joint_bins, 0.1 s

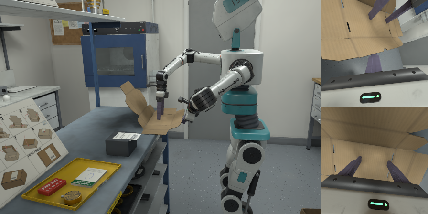R joints 99 13 -116 80 100 -67 62, 517 -53 896, 7 0 -100, 3 -100 0, 100. L joints 67 56 -104 136 23 -37 107, 356 33 889, 38 -64 -67, -12 -75 65, 0. Torso joints 394. Base. Camera 191 1562 1400, 19 -95 -26, -98 -19 -3

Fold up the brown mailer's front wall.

128 128 128 128 128 128 128 199 143 128 123 124 149 136 120 0 128 128 128 128
